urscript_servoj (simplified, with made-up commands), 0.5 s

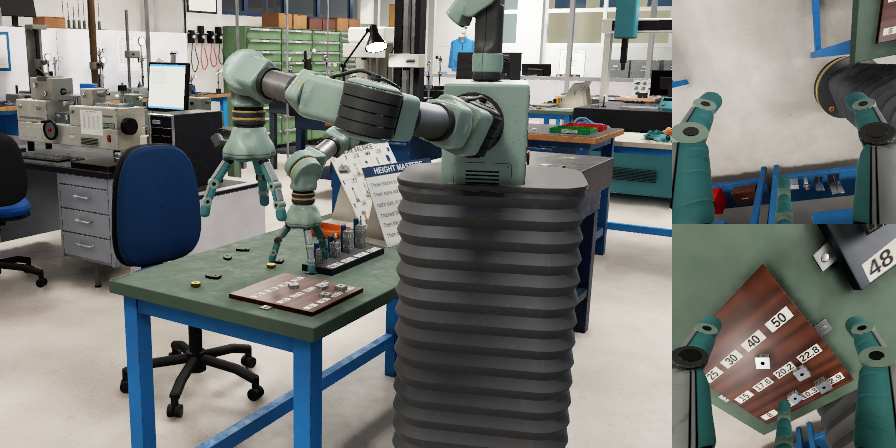R joints 81 29 -105 101 -127 86 49, 473 -121 60, 0 0 -100, -100 0 0, 142, tips 0 -83 146, 71 41 147, -71 41 147. L joints 113 71 -101 106 -122 122 -97, 424 420 304, 0 0 -100, 0 -100 0, 142, tips 0 82 147, 71 -41 147, -71 -41 147. Torso joints 431. Base. Camera -39 1744 582, 22 -95 -22, -97 -22 1
right: servoj([1.4174, 0.5075, -1.8293, 1.7586, -2.2185, 1.5086, 0.8626])
right: rq_move(0)
right: set_thumb([0.000, -0.083, 0.146])
right: set_index([0.071, 0.041, 0.147])
right: set_middle([-0.071, 0.041, 0.147])
left: servoj([1.9762, 1.2370, -1.7661, 1.8506, -2.1242, 2.1222, -1.6867])
left: rq_move(0)
left: set_thumb([0.000, 0.082, 0.147])
left: set_index([0.071, -0.041, 0.147])
left: set_middle([-0.071, -0.041, 0.147])
set_torso([0.431])
set_base([0.000, 0.000, 0.0000])

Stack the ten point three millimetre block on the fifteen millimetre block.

right: servoj([1.3924, 0.4210, -1.8229, 1.6893, -2.2254, 1.5086, 0.8840])
right: rq_move(47)
right: set_thumb([0.000, -0.065, 0.147])
right: set_index([0.055, 0.032, 0.147])
right: set_middle([-0.055, 0.032, 0.147])
left: servoj([1.9758, 1.2372, -1.7663, 1.8495, -2.1242, 2.1217, -1.6878])
